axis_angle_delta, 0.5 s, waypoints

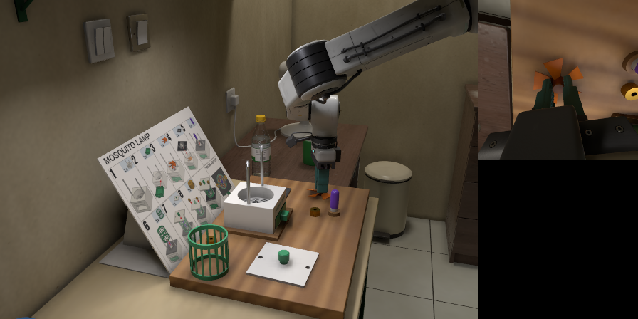R 568 -361 813, 1 0 -100, 3 100 0, 18. Base. Camera 857 764 1359, -5 -93 -37, -100 6 -3

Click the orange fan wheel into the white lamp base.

position: 0.4 0.3 1.4; rotation: 0.01 0.01 1.00 1.5; gripper: 0.9
base: 0.0 0.0 0.0
